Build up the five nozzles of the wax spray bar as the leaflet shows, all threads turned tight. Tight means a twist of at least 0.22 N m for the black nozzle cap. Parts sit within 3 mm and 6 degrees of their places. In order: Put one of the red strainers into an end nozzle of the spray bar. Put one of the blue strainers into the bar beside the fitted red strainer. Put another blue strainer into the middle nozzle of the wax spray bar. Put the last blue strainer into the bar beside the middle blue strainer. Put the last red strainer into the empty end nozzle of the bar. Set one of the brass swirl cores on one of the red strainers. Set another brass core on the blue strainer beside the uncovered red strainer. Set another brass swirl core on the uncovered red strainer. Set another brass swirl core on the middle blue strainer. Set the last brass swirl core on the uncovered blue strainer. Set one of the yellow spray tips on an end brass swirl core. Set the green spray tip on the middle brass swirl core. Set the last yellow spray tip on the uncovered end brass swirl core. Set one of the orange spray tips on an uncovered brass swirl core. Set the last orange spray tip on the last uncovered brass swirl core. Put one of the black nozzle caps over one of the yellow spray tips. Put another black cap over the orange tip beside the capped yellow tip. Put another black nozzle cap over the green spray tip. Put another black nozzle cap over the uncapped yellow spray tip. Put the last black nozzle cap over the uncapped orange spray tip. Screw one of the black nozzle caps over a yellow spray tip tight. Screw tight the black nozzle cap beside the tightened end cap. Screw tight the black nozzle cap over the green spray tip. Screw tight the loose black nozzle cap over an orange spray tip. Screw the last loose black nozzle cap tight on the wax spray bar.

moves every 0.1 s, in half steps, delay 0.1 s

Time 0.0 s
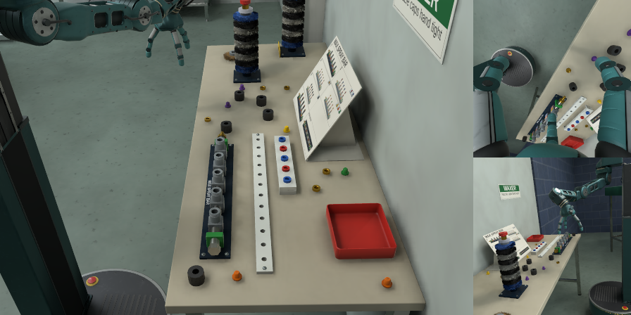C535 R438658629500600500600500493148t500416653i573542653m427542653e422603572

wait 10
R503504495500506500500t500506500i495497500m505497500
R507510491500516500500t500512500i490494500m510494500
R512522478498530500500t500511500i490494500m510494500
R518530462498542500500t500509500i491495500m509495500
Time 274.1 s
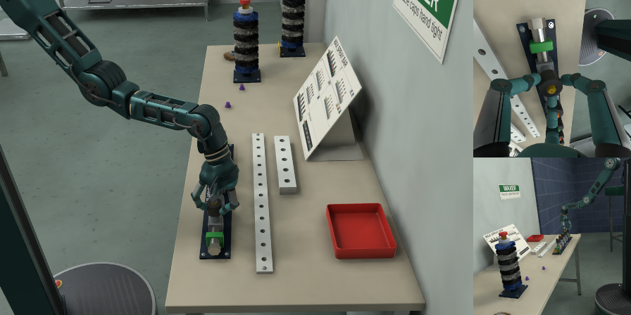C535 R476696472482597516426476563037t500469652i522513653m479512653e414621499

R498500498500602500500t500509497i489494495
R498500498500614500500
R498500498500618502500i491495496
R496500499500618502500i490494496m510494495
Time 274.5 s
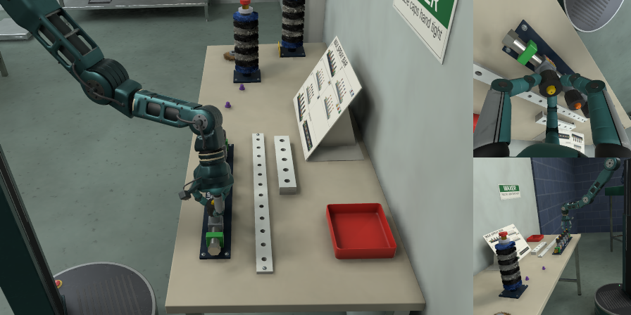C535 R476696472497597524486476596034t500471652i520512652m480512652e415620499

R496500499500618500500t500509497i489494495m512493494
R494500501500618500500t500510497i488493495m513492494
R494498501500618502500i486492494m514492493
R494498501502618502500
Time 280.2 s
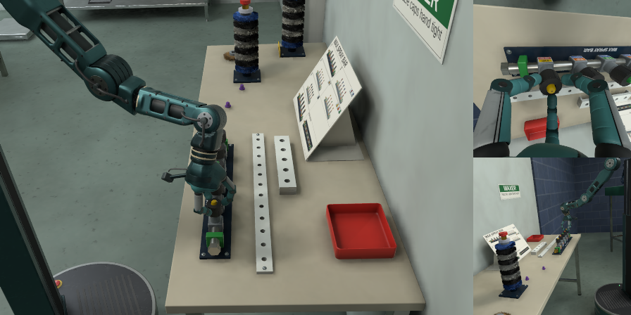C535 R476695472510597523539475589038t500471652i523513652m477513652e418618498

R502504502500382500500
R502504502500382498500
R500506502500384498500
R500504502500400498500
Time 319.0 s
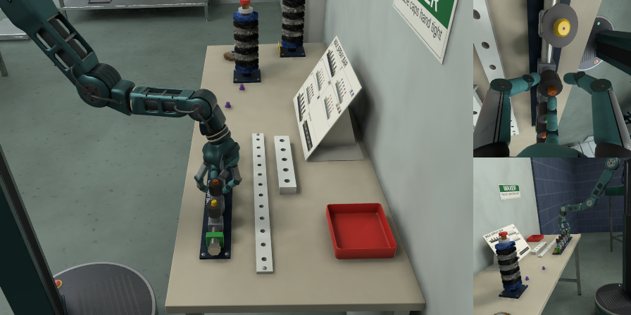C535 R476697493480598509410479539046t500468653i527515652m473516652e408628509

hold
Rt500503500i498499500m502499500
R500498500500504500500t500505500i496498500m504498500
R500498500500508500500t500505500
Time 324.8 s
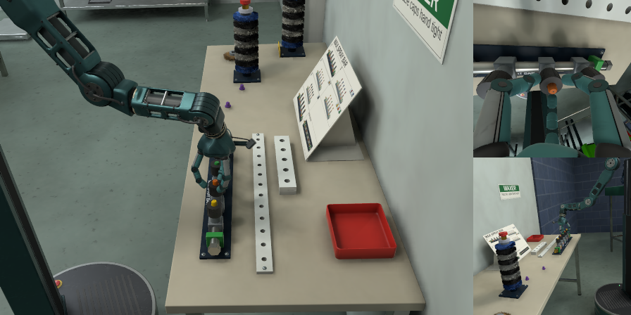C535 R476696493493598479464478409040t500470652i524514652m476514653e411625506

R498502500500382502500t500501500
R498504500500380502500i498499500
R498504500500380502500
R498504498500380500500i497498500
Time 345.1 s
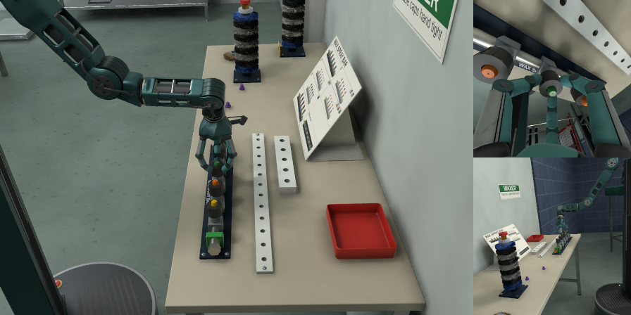C535 R477697514497598478490478403034t500472652i520512652m479512652e412625515

R496502501500618498500
R498502500500620498500i485490492m512493494
R498500500500616498500i485490492
R498500500500600498500i485490492
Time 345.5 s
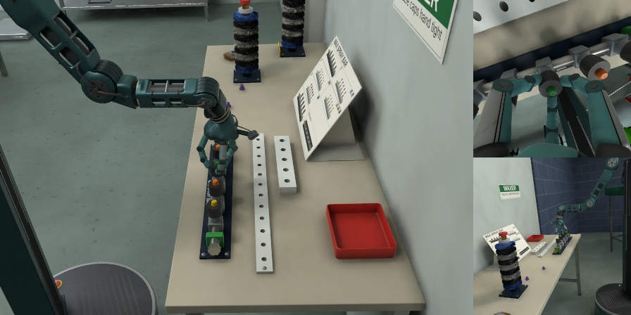C535 R477697514482598487421478443034t500472652i520511652m479512652e408628516

R498502502500578498500i486490492
R498500502500546498500i486490492
Ri486490492m513492494
Ri486490493m513492494
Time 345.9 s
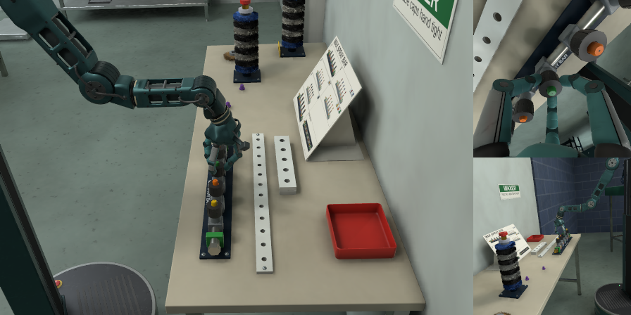C535 R477697514479598496404479484033t500471652i519511652m479512652e406629517

Ri486490493
Rt500509497i490492495m510494496
R500500502500502500500t500503499i496497499m503498499
R500500502500506500500t500499500i501500500m499500500
Rt500499500m499501500
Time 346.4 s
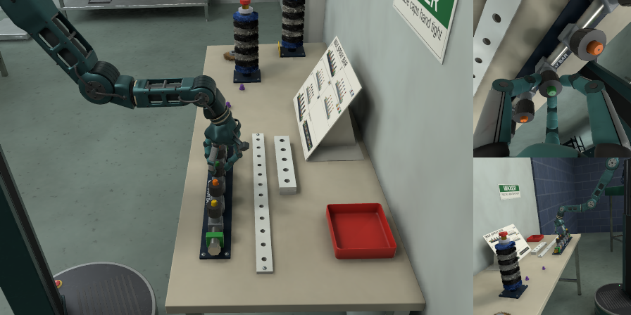C535 R477697514479598497403479486035t500471652i520512653m478513652e406630517

R500502502500498500500t500498500i501501500m499501500
R500500502500478500500t500498500i502501500m498501500
R500500502500452500500t500498500m498501500
R500496502500422500500i502501499
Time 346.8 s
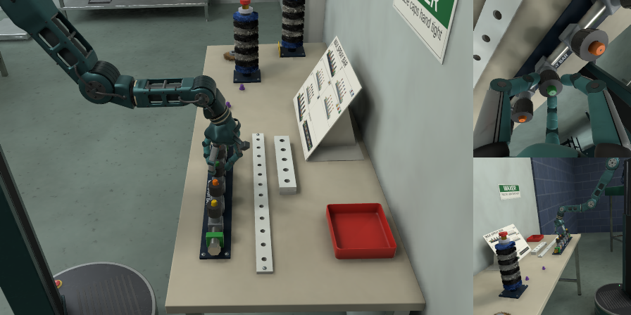C535 R476697514479598495405479477040t500468652i522513653m477514652e406630517

R500494502500398500500t500501500
R498494500500384500500i504502500m498501500
R498496500500382500500
R500496500500380500500
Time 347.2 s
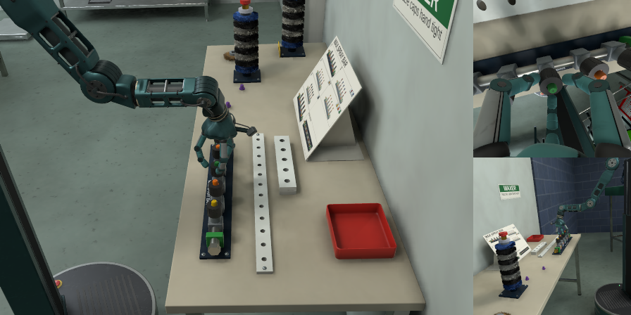C535 R476696514488598482444478420043t500468652i525514652m475515652e408629516

R500498500500380500500
R498500500502380500500m499501500
R500502500502380502500
R500502498500382502500
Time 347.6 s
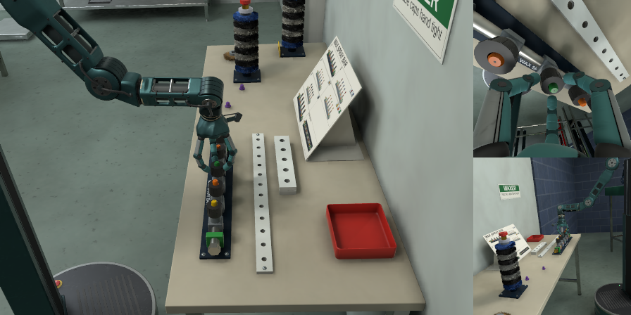C535 R476696514506598479522479405045t500469652i526515652m474515652e411626515

R500504498500382500500
R498506500500380500500
R500504500500380500500
R500502500500380500500
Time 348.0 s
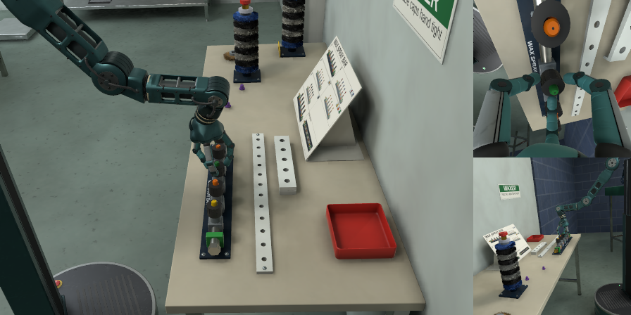C535 R477697514519598490586478453045t500469652i526515652m473516652e416623516

R500500498500380500500
R500498500500380500500
R502496500498382500500
R502496500498382500500
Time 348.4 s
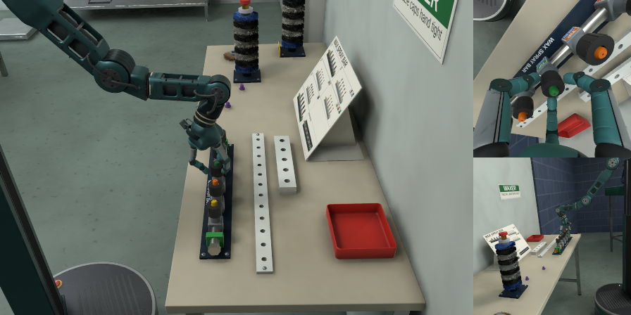C535 R477697514520598508592478533045t500469652i526515652m473516652e417622517

R502496500500380500500
R500496500500380500500
R500496500500380500500
R500498500500382500500
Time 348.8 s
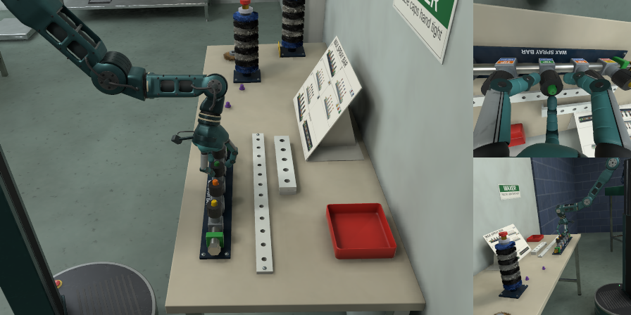C535 R477696514508598520536478591045t500469652i526515652m473516652e414624519

R500500500498380500500
R502502502500380498500
R500504502500380500500
R500506500500382500500
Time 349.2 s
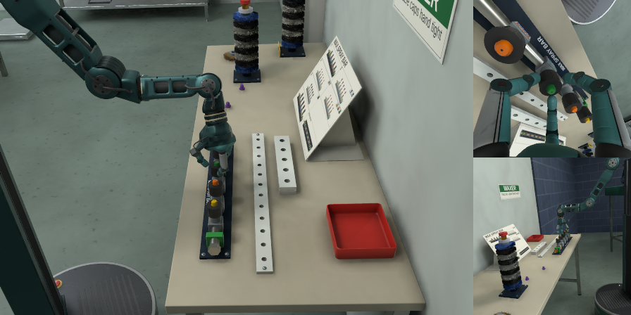C535 R477696514490598519456478587045t500469652i526515652m473516652e410627519

R500506500500384498500
R502504500500400498500
R500502500500422498500
R500500500500456500500
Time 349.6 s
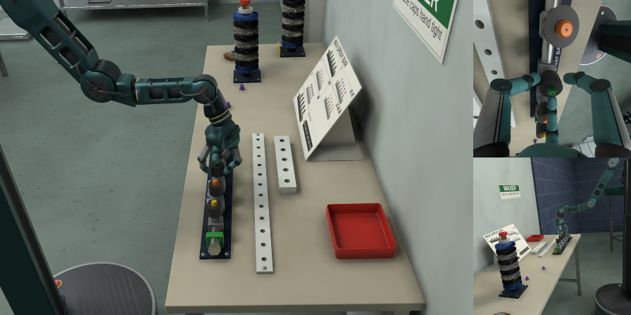C535 R477697514480598507408479533045t500469652i526515652m473516652e407629518

hold
R500500500500498500500
hold
Rt500503500i498499500m502499500
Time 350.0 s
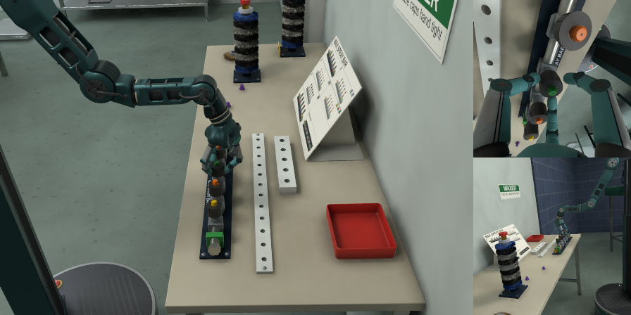C535 R477697514479598504405479521045t500469652i526515652m473516652e406629518

R500498498500504500500t500505500i496498500m504498500
R500498498500508500500t500505500
R498500498t500500499i496498500m504498500
Rt500499499i496498500m504498500
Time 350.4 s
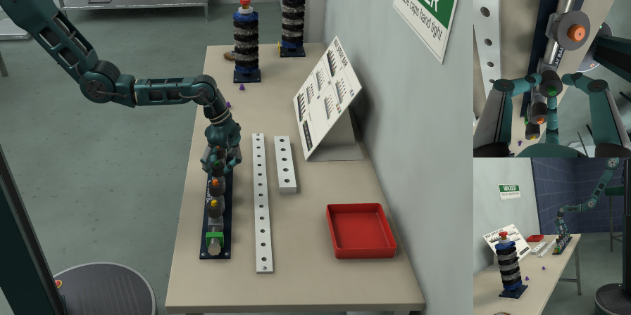C535 R477697514480598505405479524039t500471653i523513652m476514652e406629518

Ri496498500m504498500
R498498498500504500500i496497500m501499500
R500500498500522500500t500503500i497498499m503498499
R500500498500548500500t500508498i492495496m509495496
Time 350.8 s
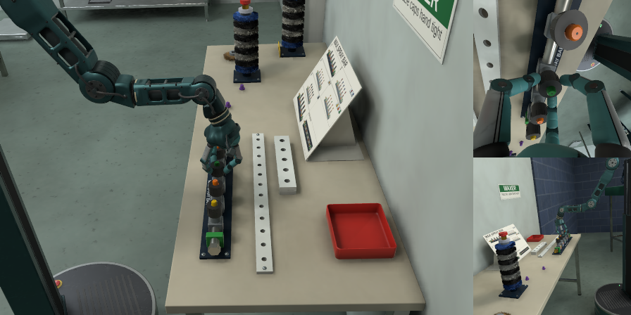C535 R476697514480598505406479527036t500469652i520512653m478513653e406630518

R500500500500578500500t500512496i487493493m515491493
R498500498500602500500i489493494m514492493
R498500498500614500500t500508497i492495496m511493495
R498500498500618500500m511493495
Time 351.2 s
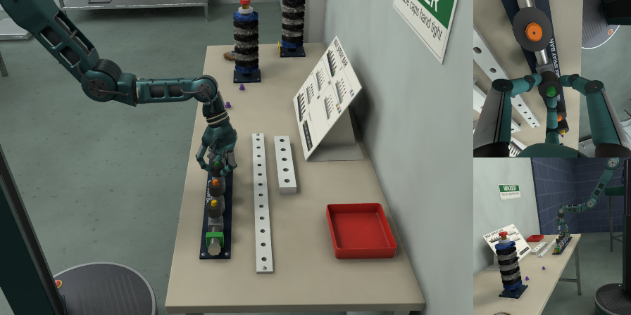C535 R476697514486598516436479574034t500471652i519511652m478513652e407629519

R500498498500618502500t500509497i491495496m513492494
R497498496500618502500t500510497i489494495m514491493
R497500496500618502500t500511496i487493494m516490492
R497500496500618502500m516490492
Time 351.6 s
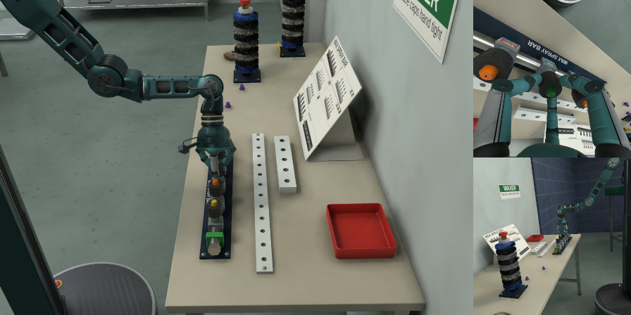C535 R477697515503598521512478597034t500472652i519511652m478513653e411626519

R497498496500618502500m516490492
R495498497500620502500i487493493m515490492
R495498497500620500500
R495500497500618500500i486493493m516490492
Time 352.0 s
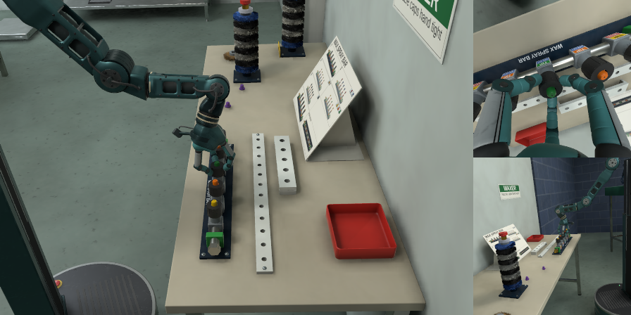C535 R477697515518598512580478557034t500472652i519511652m478512652e416623519

R493498497502620502500
R493498497502620502500
R493498497502620502500
R494498499502618500500
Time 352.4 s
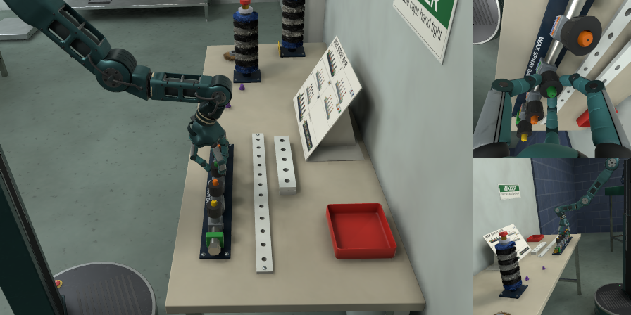C535 R478697514521598495595478479033t500472652i520511652m479512652e418621517

R494498499502620500500
R494498499502620500500
R494500499502620500500
R494500501502618500500
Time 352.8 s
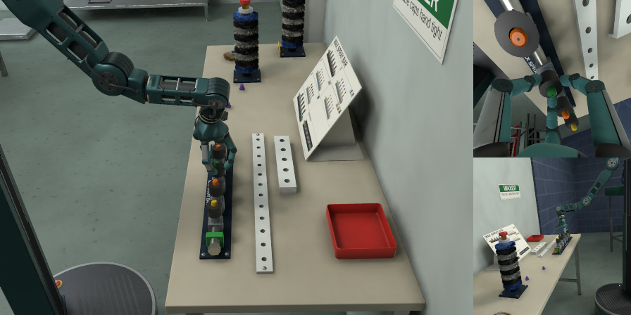C535 R478697514511598481549478415033t500471652i520512652m480512652e416623515

R494498501502620498500i485493493m514491493
R494500501502620498500
R496500501502620498500
R496500501500620500500
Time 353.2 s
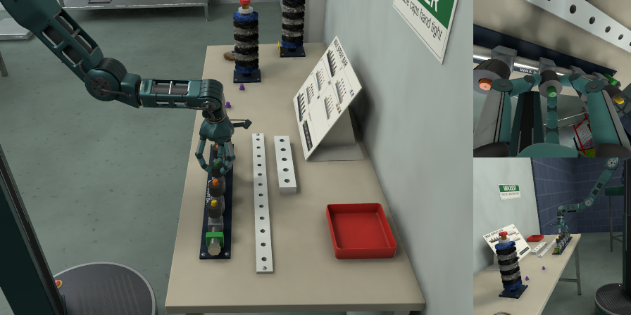C535 R477697514494598479470478407033t500471652i520511652m480512652e411627515

R496500501500620500500
R498500500500616498500
R498500500500600498500
R498498500500578498500
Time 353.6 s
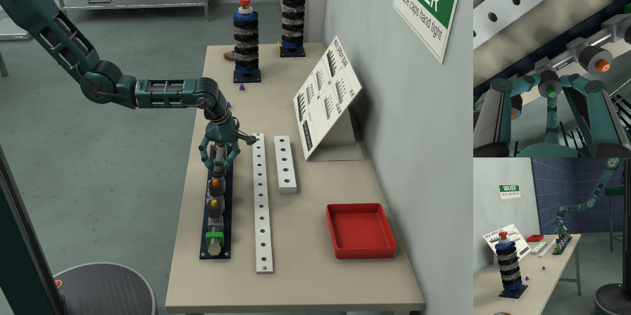C535 R477697514480598491412478459033t500471652i519511652m480512652e407629516

R498498502500544498500
R500500502i487493494m513491493
Rm513491493
R500498502500500500500m514491493
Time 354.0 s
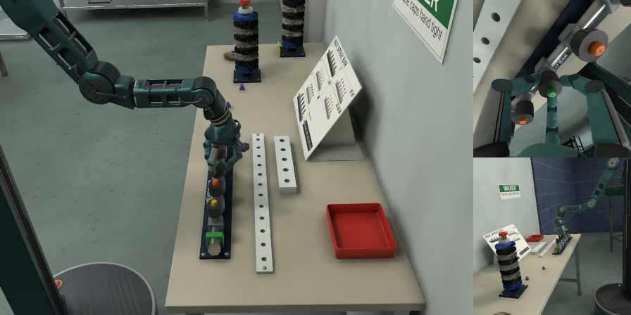C535 R477698514479598496404479484033t500471652i519511652m480512652e406630517

Rm514490492
Rm514490492
Rt500509497i490494495m510493495
R500498502500504500500t500503499i496498498m504497498
R498498502500508500500t500499500i501500500m499500500
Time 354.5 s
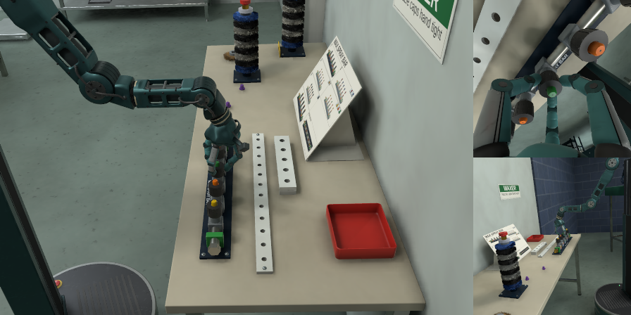C535 R477697514479598496404479484034t500471652i520511652m479512652e406630517

Rt500499500
R500500500500498500500t500498500i501501500m499501500
R500500500500478500500t500498500i502501500m498501500
R500498502500452500500t500498500
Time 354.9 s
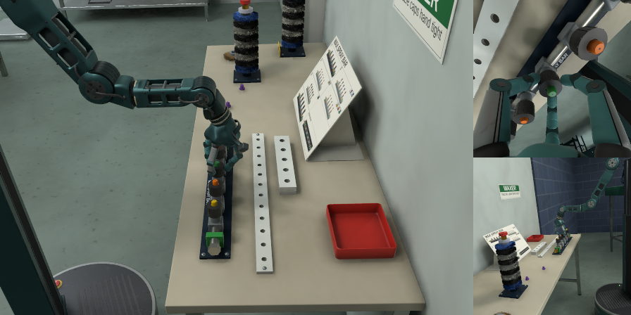C535 R477697514479598496403479485038t500468652i522512652m478513652e406630517

R498496502500420500500t500499500
R498496500500398500500t500501500i504502500m496502500
R498496500500386500500t500502500i504502500
R498496500500382500500
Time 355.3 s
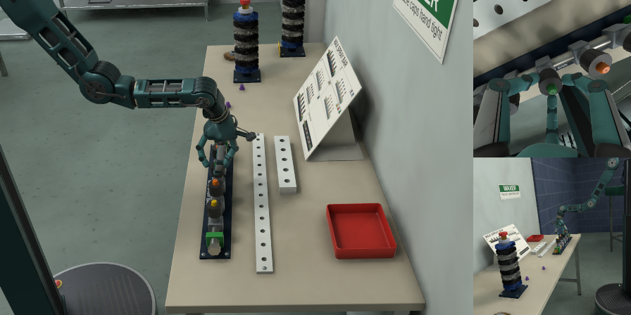C535 R476697514485598485428479434043t500467652i524514652m475514652e407629516

R498496500500380500500i502501500
R500498500500380500500
R500500500500380500500
R500502500500380502500
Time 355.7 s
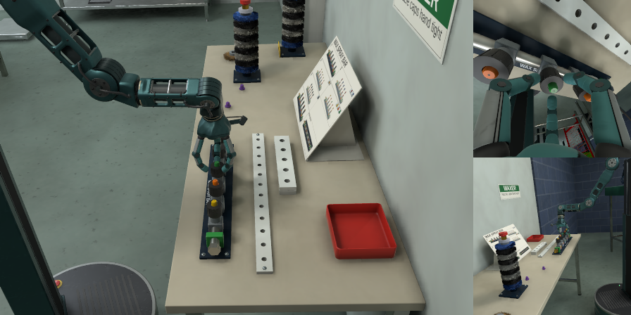C535 R476696514501598478501478402045t500469652i527515652m473515652e410627515

R500502498500380502500
R500504498500382502500
R498504498500382500500
R500504500500380500500
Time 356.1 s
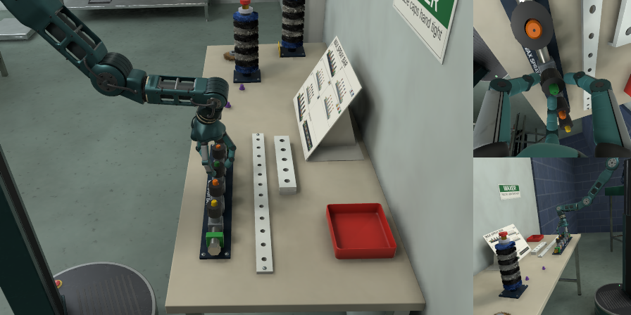C535 R476697514516598486574479436045t500469652i527515652m473515652e415623515

R500502500500380500500
R500500500500382500500
R500498500500382500500
R502498500500380500500
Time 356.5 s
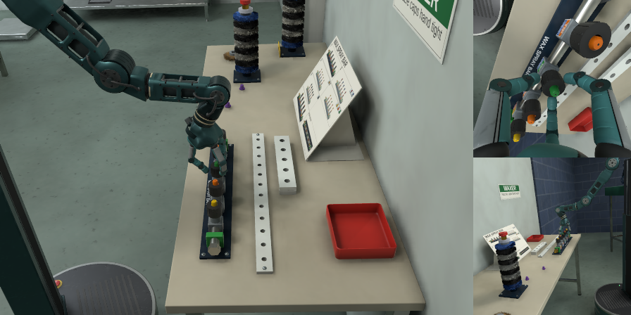C535 R476697514522598503597478513045t500469652i527516652m473515652e417622517

R502496500498380500500
R500496498498380500500
R500496500498380500500
R500496500500380500500
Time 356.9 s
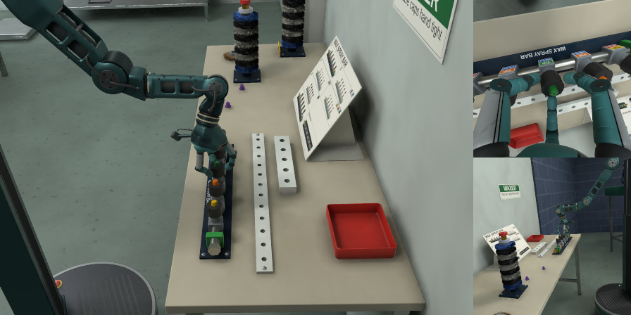C535 R477697514512598518555478581045t500469652i527516652m473515652e415624519

R502498502500380500500
R500500500500382500500
R502502502500380500500
R500504500500380500500
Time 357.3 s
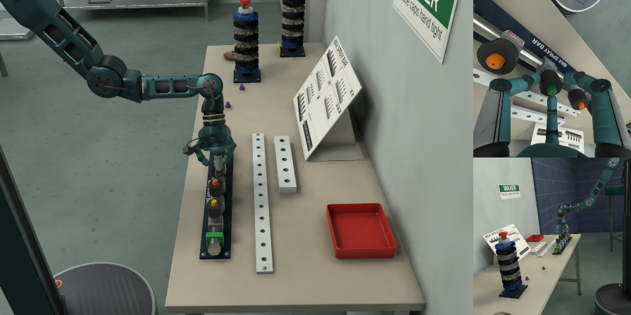C535 R477696514494598521476478595045t500469652i527516652m473515652e411626519

R500504500500380498500
R500506500500384498500
R500504502500402498500
R500502500500422498500
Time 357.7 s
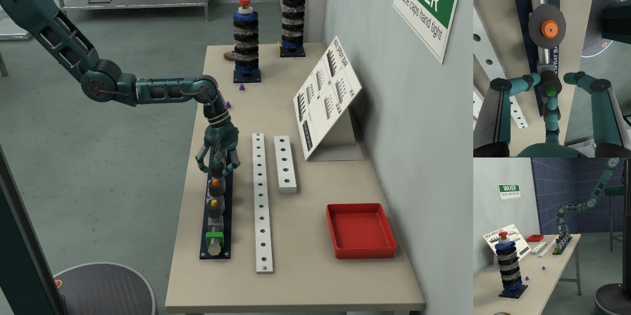C535 R477697514481598510414478546045t500469652i527516652m473516652e407629518

R500502500500456500500
R500500498500482500500
hold
hold
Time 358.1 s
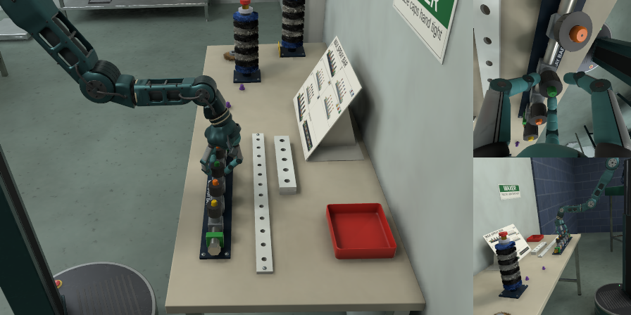C535 R477697514479598504404479521045t500469652i527516652m473516652e406629518

R500500502500506500500t500502500i498499500m502499500
R500500502500508500500t500504500i496498500m504498500
R500498502500506500500i496498500m504498500
Rt500499500i496498500m504498500
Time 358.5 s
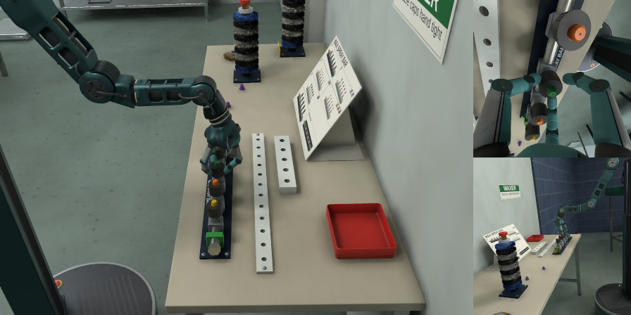C535 R477697514480598505405479524041t500470652i525514652m475514652e406629518

R500500500i496498500m504498500
R500500500500502500500i496498500m504498500
R500500498500516500500i496497500m502499500
R500500498500534500500t500503499i496498498m504498498
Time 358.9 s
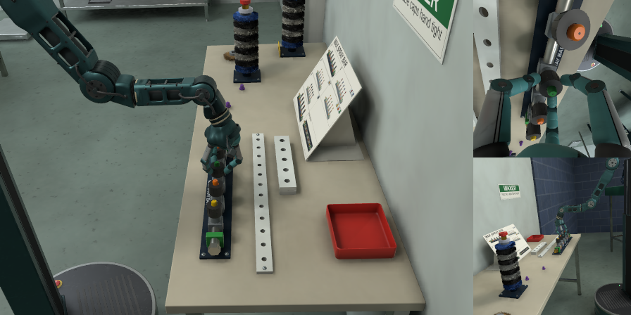C535 R477697514480598505406479526037t500469652i521512653m478512653e406629518

R500500498500554500500t500509498i489494495m511493495
R500500500500570500500t500514495i483490491m518489491
R500500498498580500500t500515494i482490490m520488489
R500500498498580500500t500511496i485492493m517490492
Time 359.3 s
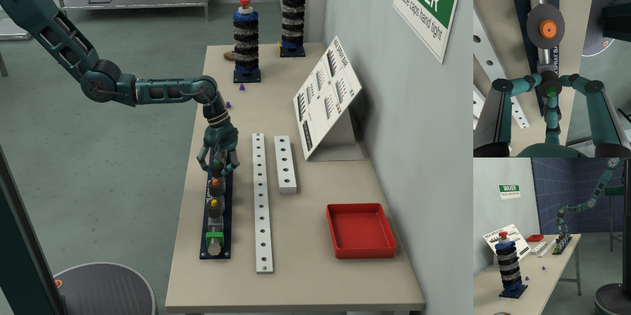C535 R477697514483598513424479561033t500472652i519511652m479512652e407629518

R500498498500568500500i486492493m516491492
R500498498500556500500t500512496i484491492m518490491
R499498496500546502500t500514495i482490490m520489489
R499498496500542502500t500512496i484491492m518490491
